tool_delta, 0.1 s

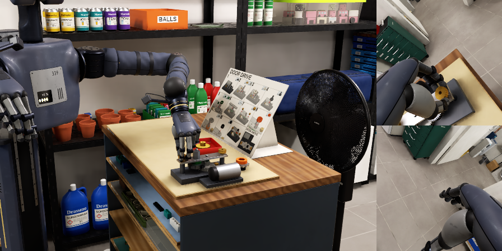R -373 284 910, 0 100 0, 82 0 -58, 96, tips 15 -12 123, 21 106 124, 4 106 125, -13 107 122, -28 104 102. L -18 496 1314, 1 100 1, -36 0 93, 18, tips 16 -30 124, 24 -63 125, 6 -63 125, -10 -40 58, -21 -40 52. Base. Camera 590, 0 29 96, 100 0 0

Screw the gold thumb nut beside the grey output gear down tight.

R499500500 L500499501501501539485t499490497i499505498m500506498r500499499l500500499 B500500500
